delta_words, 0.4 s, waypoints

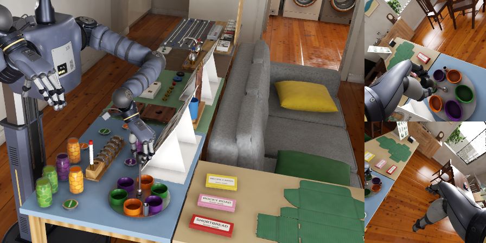R -331 497 1004, 0 100 0, 93 0 -36, 96, tips 15 -12 123, 21 106 124, 4 106 125, -13 107 122, -28 104 102. L -94 846 1281, 0 100 0, -80 0 60, 25, tips 16 -25 124, 24 -65 125, 6 -64 125, -10 -40 62, -21 -40 56. Base. Camera 1034, 3 48 88, 100 -7 0

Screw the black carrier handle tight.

R right 0 tipaway 0 L right 0 cw 44 close 15t498486496i499507498m500507497r500499496l500499497 B500500500
